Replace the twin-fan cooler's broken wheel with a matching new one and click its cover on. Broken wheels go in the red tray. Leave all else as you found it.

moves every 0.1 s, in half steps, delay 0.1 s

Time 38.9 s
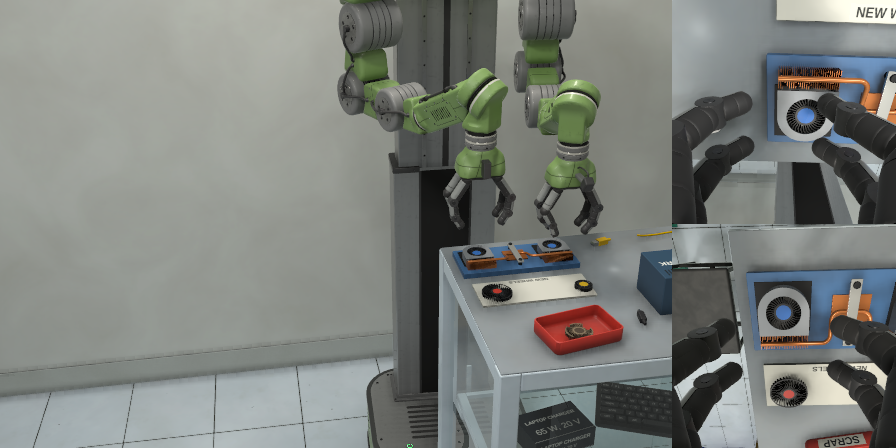C526 R561684621500600500599500510065t518459647i518540646m482541646r482459646e529647686 L606692623500600500401500489045t519530646i518470646m482469646r482530646e611654696

hold
hold
hold
hold
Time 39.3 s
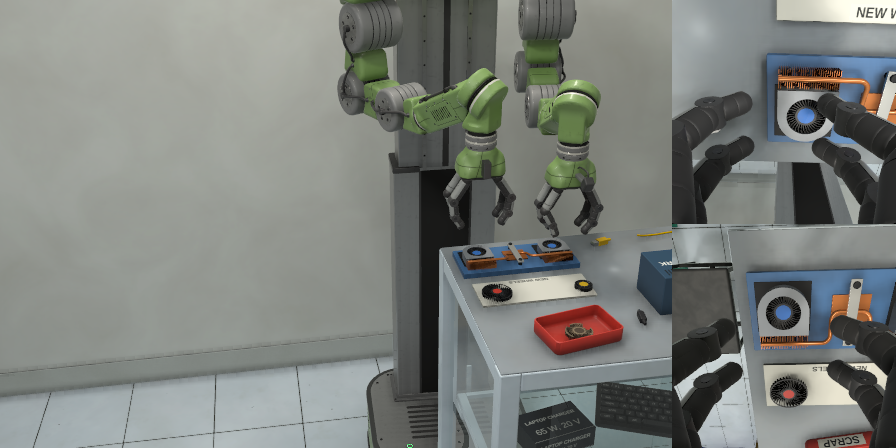C526 R561684621500600500599500510065t518459647i518540646m482541646r482459646e529647686 L606692623500600500401500489045t519530646i518470646m482469646r482530646e611654696

done
